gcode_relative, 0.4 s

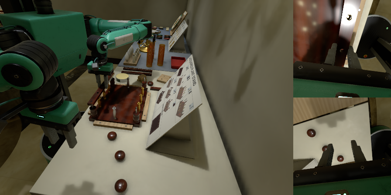R 567 -456 188, 0 0 -100, -99 -17 0, 43. L 409 -77 106, 0 -1 -100, -97 -26 0, 26. Base. Camera 844 -610 514, -28 76 -58, 93 37 5

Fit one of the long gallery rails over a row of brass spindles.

T1 G91 G1 X0.1 Y-0.3 Z-0.2
T2 G91 G1 X-0.6 Y2.1 Z2.8 A-0.2 B-0.3 C0.0 S0.0
